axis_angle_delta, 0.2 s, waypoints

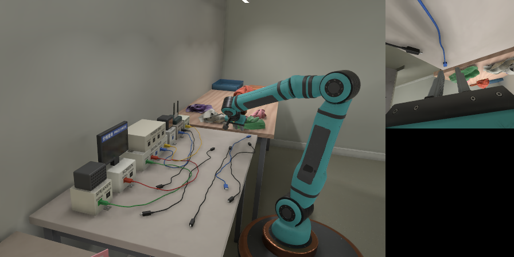R 488 -227 84, 5 -70 -72, 100 6 1, 27. Camera -219 1263 602, 54 -78 -31, -81 -58 4

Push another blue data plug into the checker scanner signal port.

position: -1.1 -5.9 -0.2; rotation: -0.02 0.04 -1.00 11.0
